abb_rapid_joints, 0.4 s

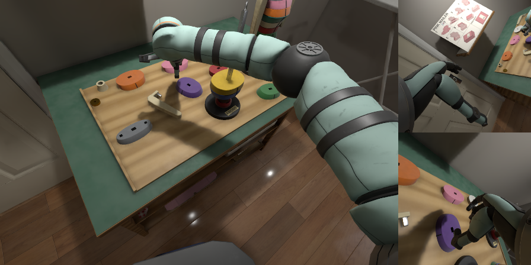R joints 97 32 -80 63 74 -86 100, 715 -100 108, 7 -12 -99, 96 -27 10, 32, tips 13 8 93, 13 70 92, 5 37 62. L joints 89 116 -29 110 139 -99 57, 419 374 462, 18 -2 -98, -98 9 -18, 81, tips 13 22 97, 18 -100 98, 3 -101 99. Torso joints 165. Base. Head -14 43. Camera 190 -19 507, 53 -18 -83, -24 -97 6
T_ROB_R: MoveAbsJ [97.2,32.0,-79.9,62.8,74.1,-86.3,99.8], vmax, fine, tool0;
T_ROB_R: g_MoveTo 32.4;
T_ROB_R: Set_thumb [12.9,8.2,92.6];
T_ROB_R: Set_index [12.9,69.9,92.3];
T_ROB_R: Set_middle [5.0,36.7,62.3];
T_ROB_L: MoveAbsJ [89.0,115.7,-28.6,109.5,138.8,-99.4,56.6], vmax, fine, tool0;
T_ROB_L: g_MoveTo 80.6;
T_ROB_L: Set_thumb [13.0,21.6,97.4];
T_ROB_L: Set_index [18.1,-100.2,97.8];
T_ROB_L: Set_middle [3.3,-100.7,98.6];
Set_torso [165.5];
Set_base [0.0,0.0,0.0];
Set_head [-14.4,42.9];

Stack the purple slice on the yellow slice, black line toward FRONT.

T_ROB_R: MoveAbsJ [98.0,28.5,-81.7,58.8,77.4,-98.6,126.7], vmax, fine, tool0;
T_ROB_R: g_MoveTo 32.3;
T_ROB_R: Set_thumb [12.8,8.6,91.3];
T_ROB_R: Set_index [12.9,70.3,92.2];
T_ROB_R: Set_middle [5.0,37.0,62.3];
T_ROB_L: MoveAbsJ [89.0,115.7,-28.7,109.5,138.8,-99.3,56.6], vmax, fine, tool0;
T_ROB_L: g_MoveTo 80.5;
T_ROB_L: Set_thumb [13.0,21.7,97.4];
T_ROB_L: Set_index [18.2,-100.2,97.9];
T_ROB_L: Set_middle [3.3,-100.2,99.2];
Set_base [-0.1,0.0,0.0];
